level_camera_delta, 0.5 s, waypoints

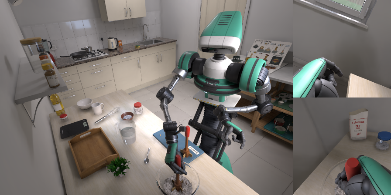R 121 700 501, 56 72 -41, -68 11 -73, 0, tips 16 51 121, 24 51 126, 6 47 124, -10 43 55, -22 42 50. L 427 714 659, -37 57 -73, -89 1 45, 38, tips 15 -10 124, 15 -83 125, 6 -43 74, -10 -40 66, -21 -39 60. Base. Camera 855, -4 49 87, 100 8 0

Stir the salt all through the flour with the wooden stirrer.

R501501466501517500500t500524485i496483492m498485490r500500500l500500499 L500500500500500500499t500500500i500500500m500500500r500500500l500500499 B500500500
